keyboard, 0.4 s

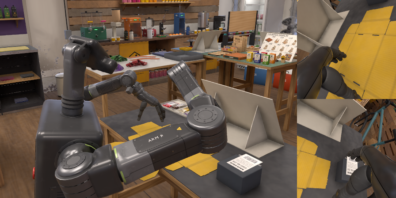R 201 419 962, 0 100 0, 96 0 28, 96, tips 15 -12 123, 21 106 124, 4 106 125, -13 107 122, -28 104 102. L 1 520 1224, -1 100 0, -100 -1 9, 96, tips 15 10 124, 21 -104 125, 4 -105 125, -13 -105 122, -28 -103 103. Base. Camera 643, -1 32 95, 100 2 0

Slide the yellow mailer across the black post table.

L> d58 f25 s34 e17 x1
